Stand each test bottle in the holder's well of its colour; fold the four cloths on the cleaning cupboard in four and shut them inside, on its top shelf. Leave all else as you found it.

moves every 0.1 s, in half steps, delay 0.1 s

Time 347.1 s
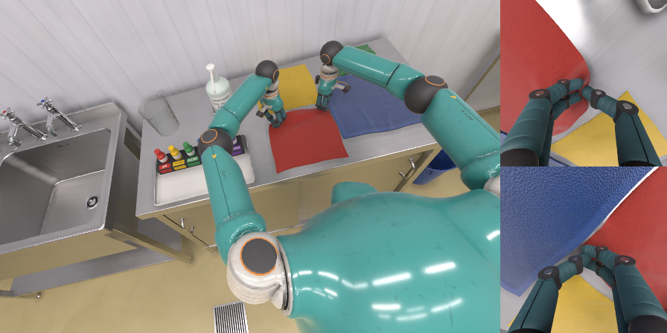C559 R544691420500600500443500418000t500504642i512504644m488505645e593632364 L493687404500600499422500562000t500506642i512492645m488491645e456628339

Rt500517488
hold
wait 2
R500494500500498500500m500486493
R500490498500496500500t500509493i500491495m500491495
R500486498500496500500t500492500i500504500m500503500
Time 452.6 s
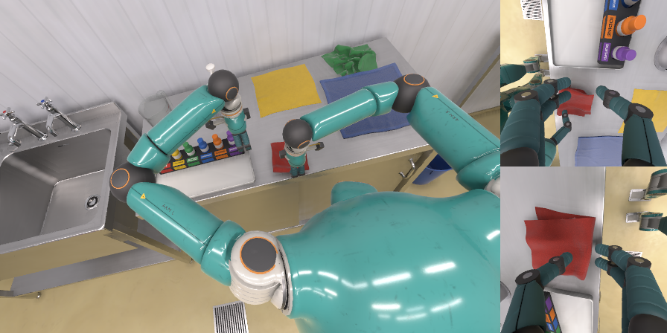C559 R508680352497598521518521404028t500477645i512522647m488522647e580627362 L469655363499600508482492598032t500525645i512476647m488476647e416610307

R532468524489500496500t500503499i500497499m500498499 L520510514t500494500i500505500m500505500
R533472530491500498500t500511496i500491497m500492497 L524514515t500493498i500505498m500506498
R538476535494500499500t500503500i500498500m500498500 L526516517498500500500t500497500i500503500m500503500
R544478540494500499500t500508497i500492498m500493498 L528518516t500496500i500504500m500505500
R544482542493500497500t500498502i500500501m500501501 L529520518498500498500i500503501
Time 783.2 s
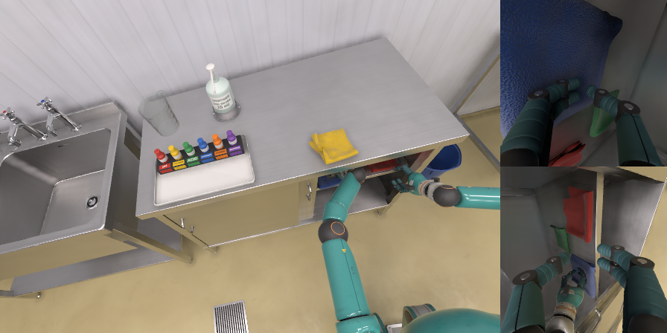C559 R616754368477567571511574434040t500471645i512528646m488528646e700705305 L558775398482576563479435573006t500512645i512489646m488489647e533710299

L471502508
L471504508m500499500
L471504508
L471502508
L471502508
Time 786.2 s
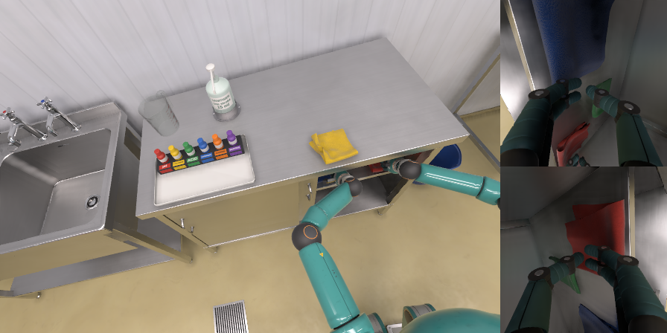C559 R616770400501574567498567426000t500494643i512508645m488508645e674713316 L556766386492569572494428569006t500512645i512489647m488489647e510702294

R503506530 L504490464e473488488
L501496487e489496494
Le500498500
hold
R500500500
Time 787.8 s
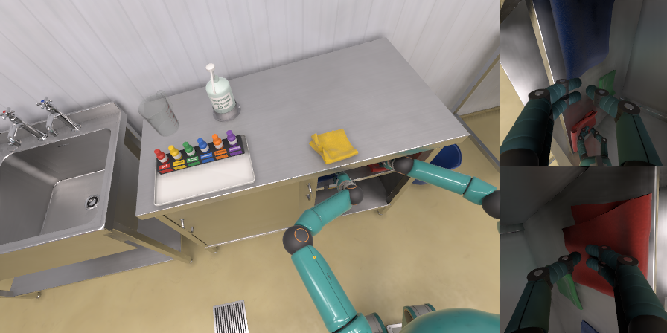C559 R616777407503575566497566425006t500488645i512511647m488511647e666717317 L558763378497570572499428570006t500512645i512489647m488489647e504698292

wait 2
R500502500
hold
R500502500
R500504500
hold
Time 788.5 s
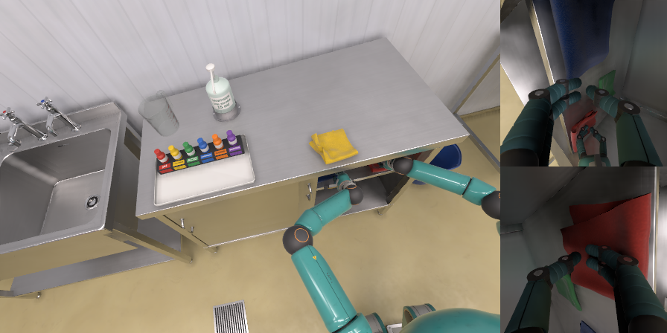C559 R616777407503575566497566425006t500488645i512511647m488511647e666717316 L558763378497570572499428570006t500512645i512489647m488489647e504698292

R500504500
hold
R498502498
R489502496
R480502492
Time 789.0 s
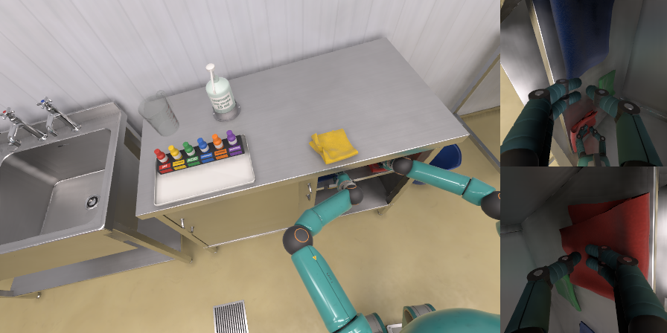C559 R616778407503575566497566425006t500488645i512510647m488510647e666717316 L558763378497570572499428570006t500512645i512489647m488489647e504698292

R475502489i500501500
R475502489
R476502491
R476502491i500502500m500502500
R476502491
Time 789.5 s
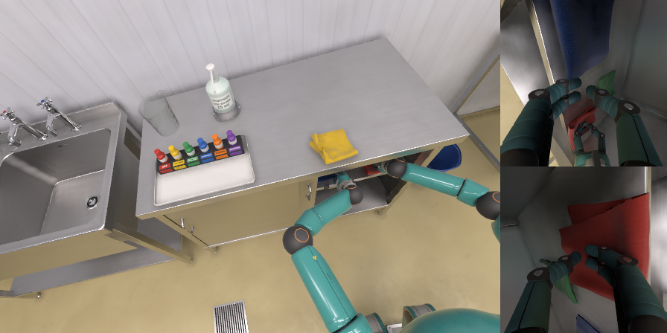C559 R610778404503575566497566425005t500488646i512510646m488510646e663718317 L558763378497570572499428570006t500512645i512489647m488489647e504698292

R475502489
R475502489i500503501
R476502491m500503501
R476502491
R473502490
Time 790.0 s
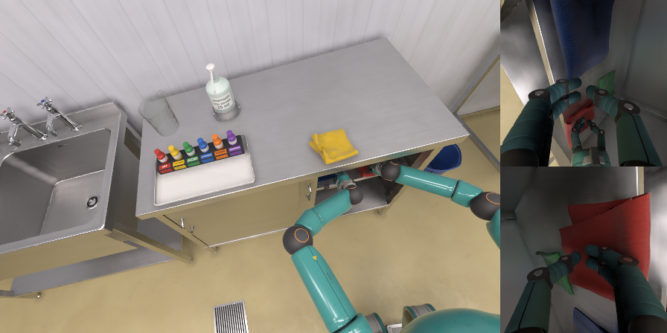C559 R603778401503575566497566425005t500488646i512510646m488510646e659719317 L558763378497570572499428570006t500512645i512489647m488489647e504698292

R475502489i500503501m500503501
R476502491
R476502491
R475502489i500503501
R476502491
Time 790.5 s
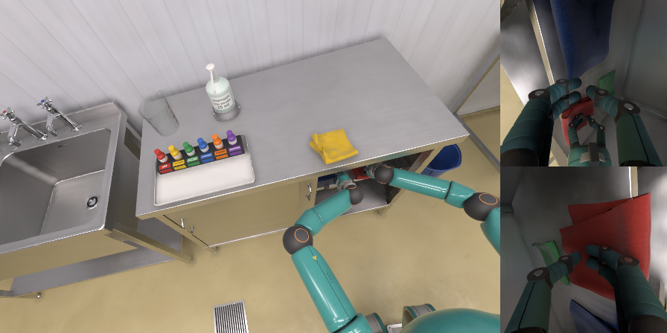C559 R596778399503575566497566425006t500488646i512511646m488511646e654719317 L558763378497570572499428570006t500512645i512489647m488489647e504698292

R476502491
R477502491
R475502489i500502501m500502501
R475502489
R476502491
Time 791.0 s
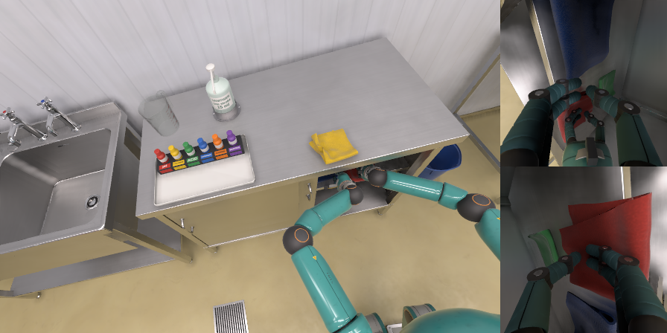C559 R589778396503575566497566425006t500488646i512511647m488511647e649720317 L558763378497570572499428570006t500512645i512489647m488489647e504698292

R476502491i500502501m500502501
R476502491
R487502495
hold
R500502500
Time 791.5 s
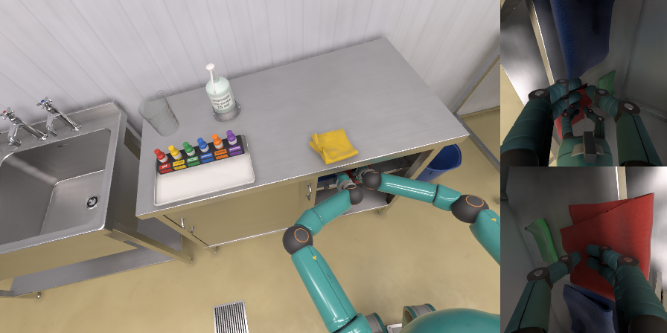C559 R584778394503575566497566425007t500488646i512512647m488512647e645720316 L558763378497570572499428570006t500512645i512489647m488489647e504698292

hold
Ri500501501
hold
Rm500501500
R499502496i500501500
R495502489
R493502487
R493502487
hold
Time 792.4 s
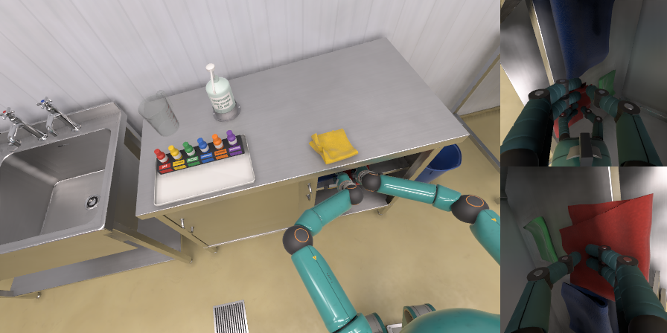C559 R583778392503575566497566425006t500488646i512511647m488511647e645720316 L558763378497570572499428570006t500512645i512489647m488489647e504698292

R500502498
Ri500502500
hold
R502498500
R504482501498496500500 L500502508500504498500
R509464502498492500500 L501502516497508497500
R513466505500488500500i500500501m500499500 L505502523498508498500
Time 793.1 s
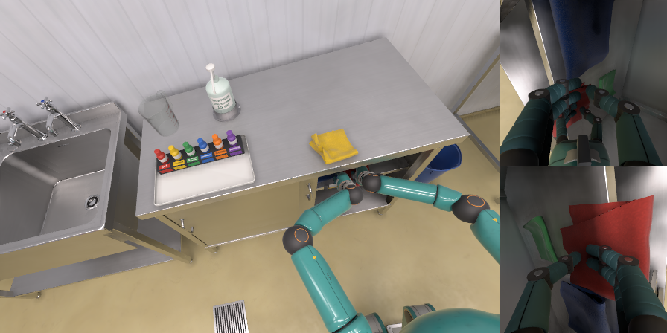C559 R583777391502576565498565424007t500488646i512512647m488512647e646719316 L558764379498570572499428570006t500512645i512489647m488489647e504698292

R518482508500484500500i500499500m500499500 L514504526498506500500
R525490513500480500500 L519508529498506500500
R532492515500480500500 L524508534500506500500
R535494519500480500500 L526510535500506500500
R535498519500480500500 L529512537498508500500
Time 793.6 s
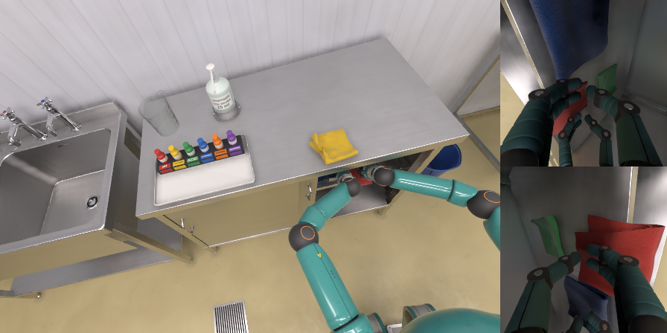C559 R589771393492576565509565425007t500488646i512511647m488511647e657716318 L562765386503571570503430571006t500512645i512489647m488489647e510700294

R531498520500480500500 L527512537498508500500
R526498517500480500500 L529512537500506500500
R526502515500482500500 L531510538500506500500
R523504513500486500500 L533508540500506500500
R521506514500486500500 L533508540500506500500
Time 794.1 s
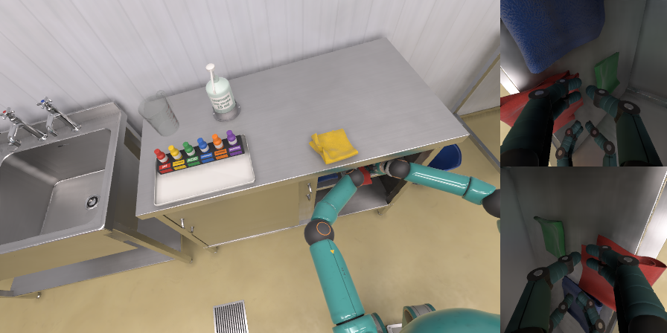C559 R597771398481576562523565428006t500488646i512511647m488511647e667715317 L570768396508572569508431572006t500512645i512489647m488489647e523705298

R520506514500486500500 L533510538500506500500
R515508511500488500500 L526512533498506500500
R512510508500488500500 L518516525498506500500
R507522505500490500500 L509522514
R502530502 L503526505502502502500
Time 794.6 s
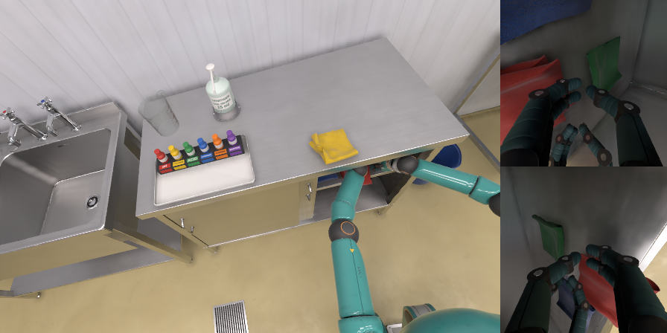C559 R601773401473576559532565431006t500488646i512511647m488511647e671715316 L578772405512573567512432572006t500512645i512489647m488489647e543712298

R500522498 L498518500
L498506500
R500500500 L498500500500500500500
L500500500
hold
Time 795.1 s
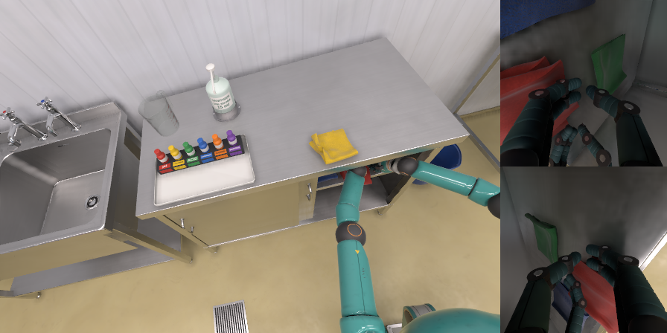C559 R601777401472576559533565432006t500488646i512511647m488511647e670717316 L578775406512573567513432572006t500512645i512489647m488489647e547715298

hold
hold
hold
R499500496 L510502498498494500500
R498500492500500502500 L515504495498488500500
R500502492 L517504494498486500500
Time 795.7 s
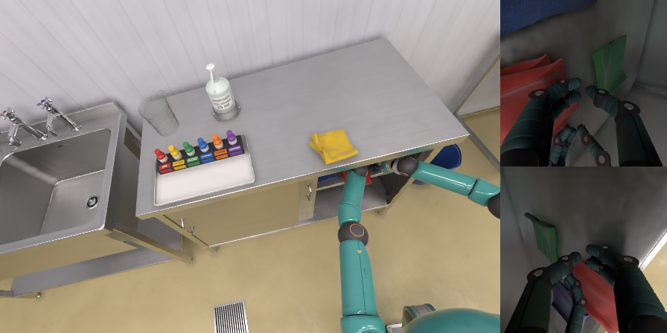C559 R601777400472576559533565432006t500488646i512511647m488511647e671717316 L580776405510574567511432573006t500512645i512489647m488489647e549715297

L505506497498488500500
R500506498 L505512495498492500500
R500508500 L499516496
hold
hold
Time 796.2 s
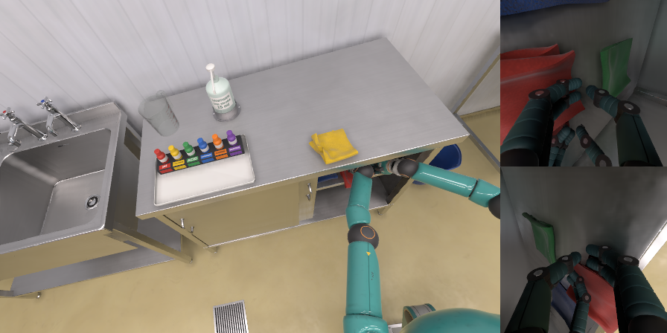C559 R601778400471576559532565432006t500488646i512511647m488511647e671718315 L581778404505574567506433574005t500512645i512490646m488490647e557717296

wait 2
R500502500 Li500498500
Lm500499499
R500502500
R500502500 L500502500i500497501m500498500
R500504500
hold
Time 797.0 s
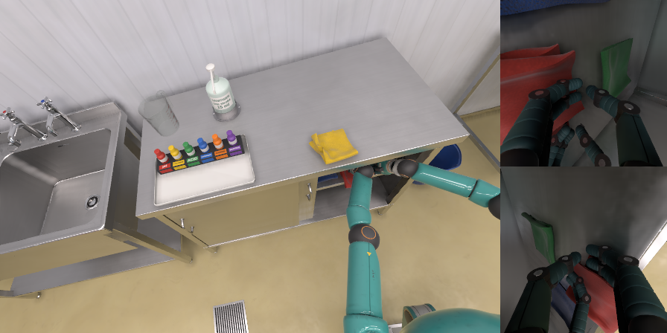C559 R601778400471576559532566432006t500488646i512511647m488511647e671718315 L581778404505574567506433574005t500512645i512490646m488490646e557717295

R500504500 Lm500498501
Li500497502m500497501
L502502498i500496502
R498502502 L503502495
Rm500502500 L503502493
L502502491
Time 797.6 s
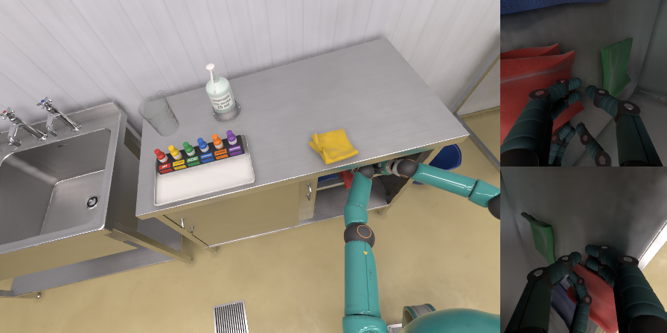C559 R601779400471576559533565432005t500488646i512510646m488510646e671719315 L581778404505574567506433574006t500512645i512489647m488489646e554716296

R498502502 L502502491
L505502493
Ri500501500 L505502493i500498500
R498502500m500502501 L503502493m500499501
L503502493
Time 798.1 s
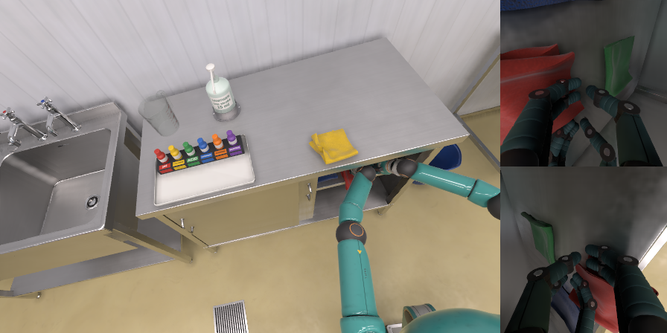C559 R601779400471576559533565432006t500488646i512510646m488510646e671719315 L582778401505574567506433574006t500512645i512489647m488488646e547714298

R498502502 L505502493
R498502502i500502501 L505502493
R498502502m500502501 L503502493
hold
Rm500502501
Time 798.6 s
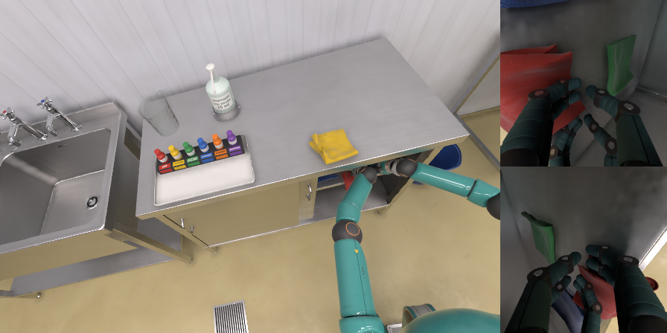C559 R601779400471576559533565432006t500488646i512511647m488511647e670719315 L583778399505574567506433574006t500512645i512489647m488489647e544713298

Lm500499500
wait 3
Ri500501500
Ri500500499
hold
R498502500498500498500
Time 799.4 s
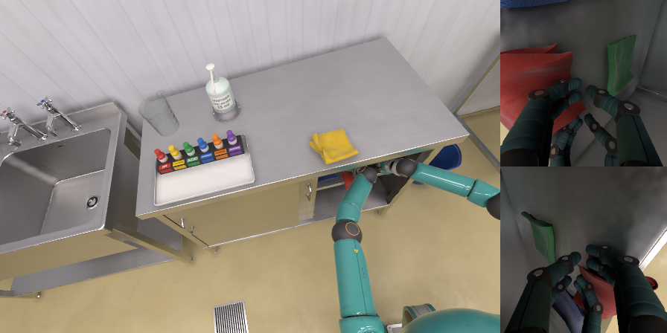C559 R601778400471576559533565432006t500488646i512511646m488511647e670719315 L583778399505574567506433574006t500512645i512489647m488489647e544713298

R498502502495500495500i500500501
R498502502490500494500i500500501
R498502502490500494500 L500502500500500498500
R498502502
R500502502498500498500m500503501
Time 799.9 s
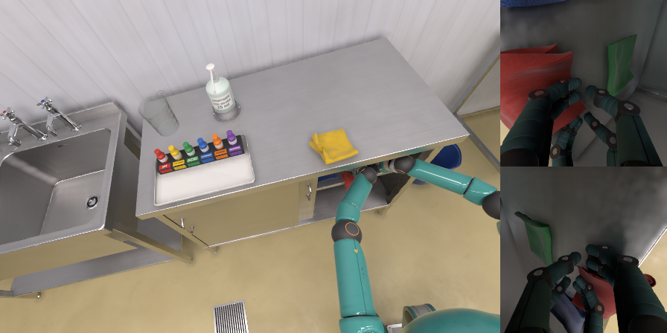C559 R600779401474580554535560428006t500488646i512511647m488510647e667717316 L583778399505574567505433574006t500512645i512489647m488489647e544713298

R499502504 L499502504m500499500
R496504509 L496502509
R492504512 L494502511
R495502513 L493502514
R495502513m500504501 L493502514i500499500
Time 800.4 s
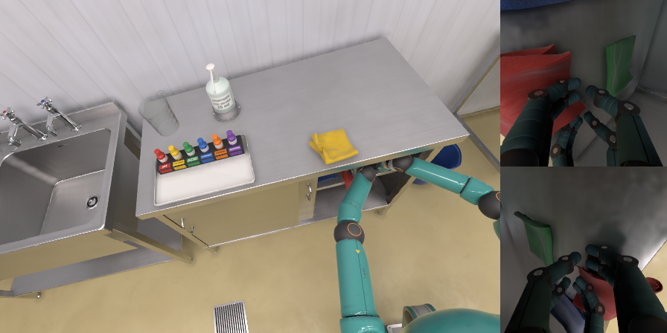C559 R599779402474581553535559427006t500488646i512511647m488510646e664717317 L582778401505575566505433574006t500512645i512488647m488489647e546713298

R493502514 L495502513
R493502514 L495502513
R494502511m500504502 L495502513
R496502509 L495504507
Rm500504502
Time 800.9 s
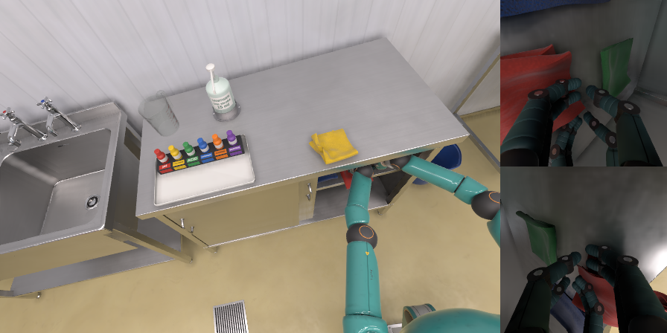C559 R598779405474581553535559427006t500488646i512511647m488511646e659718317 L581778404506575566505433574006t500512645i512489646m488489647e556716296

L498502502
Li500499501m500500501
hold
hold
hold
R501504504 L499500504504500501500m500499500
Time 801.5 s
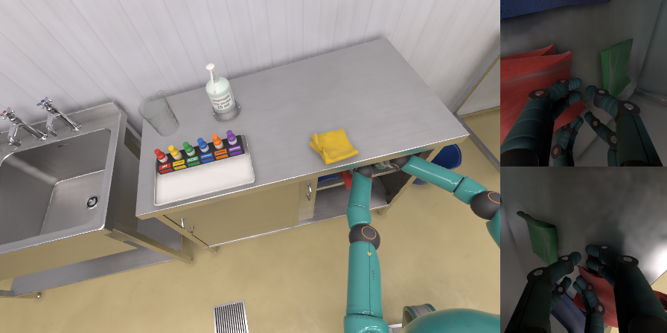C559 R598779406474581553535559428006t500488646i512511647m488511647e658718317 L580778404506575566505433574006t500512645i512489647m488489647e558717295

R497504507 L497500507508500500500
R496504509m500504502 L496502509510500500500
R496504509 L496502509510500500500
R498504509m500504501 L499504506506500501500
R498504509
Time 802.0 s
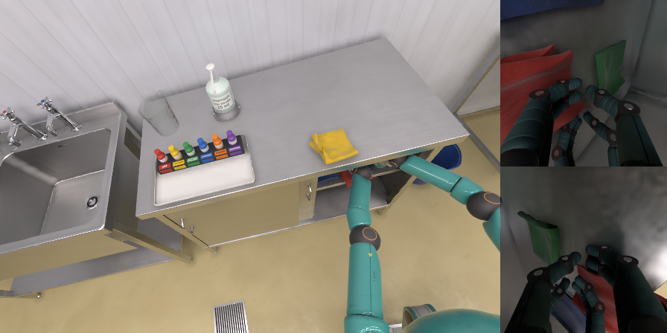C559 R597779407474581553535559427006t500488646i512511647m488510647e655717317 L580777406505570571505428570006t500512645i512489647m488489647e558718295

R497504507 Li500498500
hold
Rm500506502 Lm500499499
hold
Lm500499500e541508491
hold
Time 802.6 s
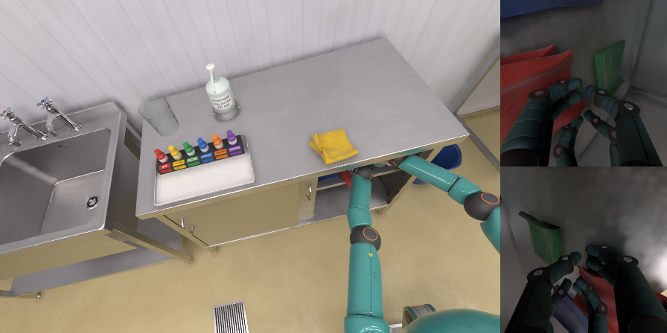C559 R597779408474581553535559427006t500488646i512511647m488510646e653717317 L580777406505569572505428569005t500512645i512490646m488490646e558718294

hold
Li500497501m500498501
hold
R502490500500502502500
R501472496505506503500m500506502 Li500497501
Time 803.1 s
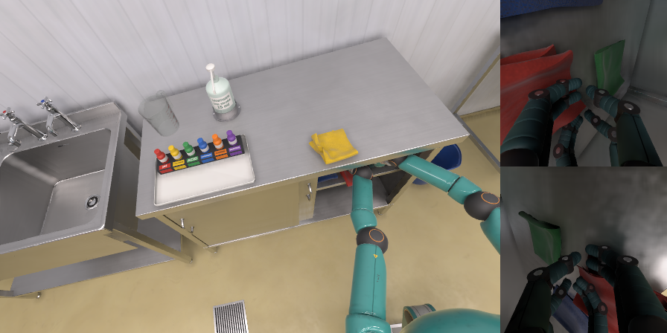C559 R597779408474581553535559428006t500488646i512511647m488510646e654718317 L580777406505569572505428569006t500512645i512489646m488489646e564719293

R501468496507506503500
Rm500498499 Lm500498501
Rm500496499
hold
Rm500497499
